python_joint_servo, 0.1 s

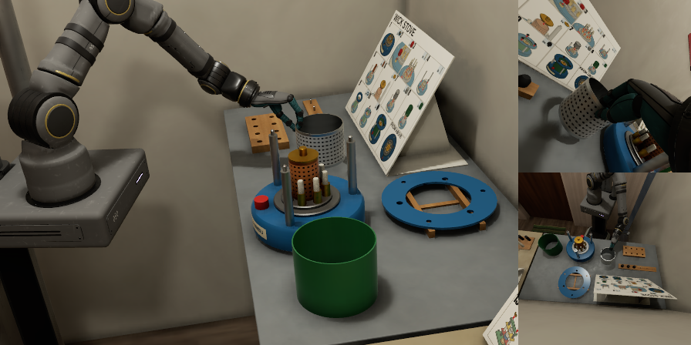R joints -60 42 -11 101 -91 46 138, 501 302 115, 44 -7 -90, 88 -16 44, 0, tips 13 36 105, 19 46 105, 7 46 106. Torso joints 567. Base. Camera 679 -1088 734, -17 87 -46, 98 14 -10
arm.servo_j([-1.044, 0.729, -0.198, 1.767, -1.582, 0.796, 2.409])
arm.gripper.move(0.000)
arm.move_thumb(0.013, 0.036, 0.105)
arm.move_index(0.019, 0.046, 0.105)
arm.move_middle(0.007, 0.046, 0.106)
torso.move(0.567)
base.move(0.000, 0.000, 0.000)

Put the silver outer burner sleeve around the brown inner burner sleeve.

arm.servo_j([-1.043, 0.724, -0.197, 1.765, -1.565, 0.807, 2.396])
arm.move_thumb(0.015, 0.055, 0.097)
arm.move_index(0.018, 0.037, 0.101)
arm.move_middle(0.005, 0.036, 0.100)
